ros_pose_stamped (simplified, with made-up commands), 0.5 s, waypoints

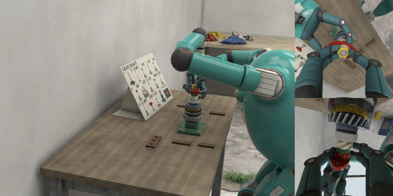R 380 -2 186, -16 98 -10, -96 -18 -22, 32, tips 0 -26 146, 12 26 146, -12 20 144. L 380 2 229, 0 0 -100, -70 72 0, 19, tips 0 19 143, 12 -18 145, -12 -18 145. Camera 60 1807 766, 28 -91 -32, -95 -30 3
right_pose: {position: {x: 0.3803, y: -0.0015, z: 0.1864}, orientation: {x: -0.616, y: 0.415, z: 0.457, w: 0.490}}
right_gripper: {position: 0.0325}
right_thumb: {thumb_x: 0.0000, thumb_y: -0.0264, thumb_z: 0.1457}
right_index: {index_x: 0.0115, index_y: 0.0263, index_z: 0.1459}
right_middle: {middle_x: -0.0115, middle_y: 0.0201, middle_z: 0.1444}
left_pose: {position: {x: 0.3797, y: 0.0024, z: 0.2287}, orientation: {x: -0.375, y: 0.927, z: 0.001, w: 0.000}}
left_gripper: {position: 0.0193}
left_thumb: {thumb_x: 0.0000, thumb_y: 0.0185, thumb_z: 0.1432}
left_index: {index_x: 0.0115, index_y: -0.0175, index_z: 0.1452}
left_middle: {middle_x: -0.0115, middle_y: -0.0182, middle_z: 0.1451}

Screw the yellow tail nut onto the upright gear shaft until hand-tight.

right_pose: {position: {x: 0.3822, y: -0.0048, z: 0.1869}, orientation: {x: -0.617, y: 0.413, z: 0.453, w: 0.494}}
right_gripper: {position: 0.0180}
right_thumb: {thumb_x: 0.0000, thumb_y: 0.0087, thumb_z: 0.1292}
right_index: {index_x: 0.0115, index_y: -0.0034, index_z: 0.1346}
right_middle: {middle_x: -0.0115, middle_y: -0.0009, middle_z: 0.1359}
left_pose: {position: {x: 0.3807, y: 0.0025, z: 0.2286}, orientation: {x: -0.578, y: 0.816, z: 0.006, w: 0.002}}
left_gripper: {position: 0.0023}
left_thumb: {thumb_x: 0.0000, thumb_y: -0.0108, thumb_z: 0.1277}
left_index: {index_x: 0.0115, index_y: 0.0079, index_z: 0.1336}
left_middle: {middle_x: -0.0115, middle_y: 0.0020, middle_z: 0.1365}
